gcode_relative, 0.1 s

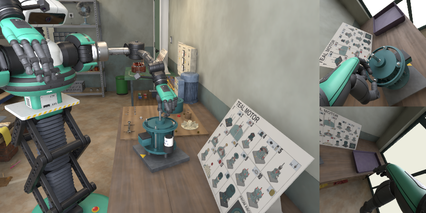R 462 -212 424, 0 0 -100, 100 0 0, 96, tips 15 -12 123, 21 106 124, 4 106 125, -13 107 122, -28 104 102. L 531 250 167, 0 0 -100, -90 44 0, 13, tips 18 -27 106, 17 -66 107, 6 -44 73, -10 -40 65, -21 -39 59. Base. Camera 1041 -469 539, -56 75 -35, 80 60 0

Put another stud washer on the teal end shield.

T2 G91 G1 X-6.9 Y3.7 Z11.6 A-0.1 B0.0 C-1.5 S8.2
T2 M100 (middle) 0.0 0.0 -1.1
